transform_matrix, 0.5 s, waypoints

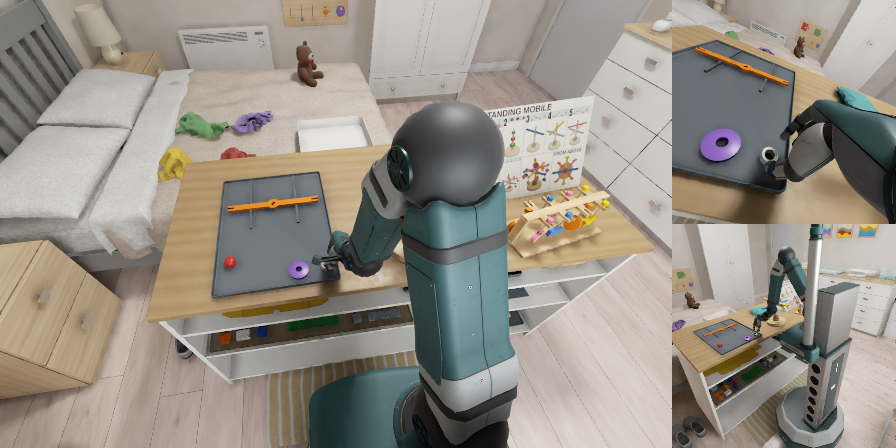R 476 140 827, 7 33 -94, 99 -16 2, 25, tips 15 19 124, 15 74 125, 6 44 74. Base. Head -6 50. Camera 17 166 1525, 64 -6 -77, -10 -100 0
matrix: 0.146 0.987 0.069 0.476 0.929 -0.161 0.334 0.140 0.341 0.015 -0.940 0.827; gripper: 0.025; thumb: 0.015 0.019 0.124; index: 0.015 0.074 0.125; middle: 0.006 0.044 0.074
base: 0.000 0.000 0.000
head: -0.096 0.873

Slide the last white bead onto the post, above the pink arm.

matrix: 0.138 0.988 0.067 0.477 0.930 -0.153 0.335 0.148 0.341 0.016 -0.940 0.799; index: 0.015 0.075 0.125
base: 0.000 0.000 -0.001
head: -0.097 0.872
